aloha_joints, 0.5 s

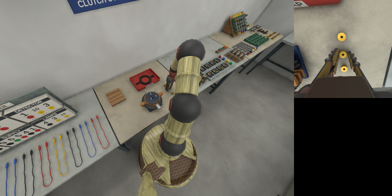R joints 44 24 35 86 0 36 -43, 449 -404 26, 0 0 -100, -3 -100 0, 33. Torso joints 253. Camera 35 147 880, 44 -29 -85, -55 -83 0
[0.769, 0.420, 0.606, 1.496, 0.002, 0.620, -0.745, 0.25, 0.253]

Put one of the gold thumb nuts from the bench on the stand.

[0.769, 0.421, 0.605, 1.494, 0.002, 0.622, -0.745, 0.14, 0.253]
